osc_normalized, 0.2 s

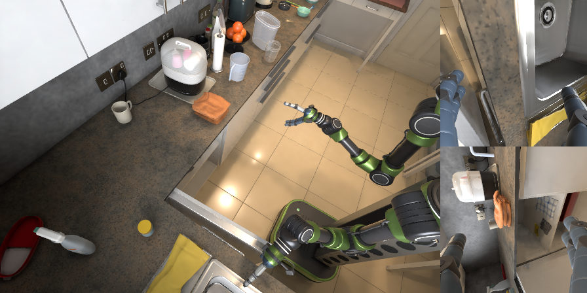R 564 -215 1022, 91 18 -36, -35 -9 -93, 126, tips 0 -75 145, 12 74 147, -12 74 147. L 360 528 966, 12 47 -87, 22 85 49, 126, tips 0 75 145, 12 -74 147, -12 -74 147. Base. Camera 516 691 1903, 22 -49 -84, -84 -53 9

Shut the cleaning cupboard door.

[0.000, 0.000, 0.000, 0.000, 0.000, 0.000, -1.00, 0.000, 0.000, 0.000, 0.000, 0.000, 0.000, 0.000, 0.000, 0.000, -0.002, 0.008, -0.054, 0.000, 0.000, 0.000, -1.00, 0.000, 0.000, 0.000, 0.000, 0.000, 0.000, 0.000, 0.000, 0.000, 0.000, 0.000, 0.000]
